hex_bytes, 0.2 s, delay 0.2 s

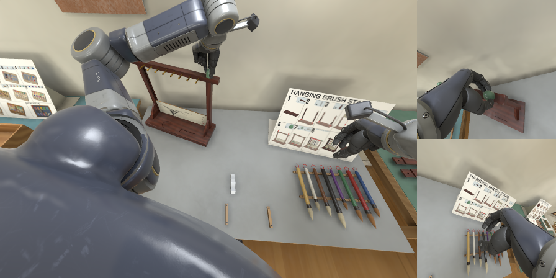R 359 335 183, -1 100 0, 55 1 83, 28, tips 15 25 125, 24 68 126, 6 68 126, -10 40 66, -22 39 60. L 4 306 495, -1 100 0, 28 0 -96, 19, tips 15 -30 124, 24 -64 125, 6 -65 125, -9 -40 65, -21 -39 58. Base. Head 34 57. Camera 675, 0 84 54, 100 0 0

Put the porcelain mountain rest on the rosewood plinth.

8097F77FB800800800B608008008008008008008008008008008008008008008007F580A7F77FB7E8D27F4D80D7D77FF80280D8007F381A7FB800800800800800800800800800800800
